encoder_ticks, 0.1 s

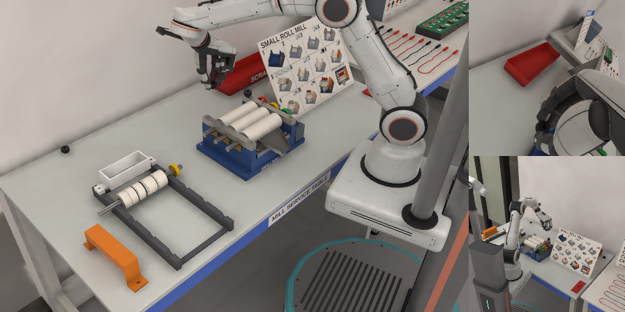R joints -12 30 80 -67 99 83, 673 -5 982, 0 -1 -100, -4 -100 1, 17, tips 22 49 175, 34 87 177, 8 88 177, -14 60 80, -31 59 72. Torso joints 470. Base. Camera -81 1126 1762, 40 -67 -63, -86 -51 0
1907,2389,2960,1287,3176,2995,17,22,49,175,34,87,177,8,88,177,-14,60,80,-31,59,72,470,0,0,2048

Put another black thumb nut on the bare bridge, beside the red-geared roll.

1881,2337,3035,1308,3088,2987,3,24,68,169,32,79,174,8,78,173,-14,60,80,-30,59,72,470,0,0,2048
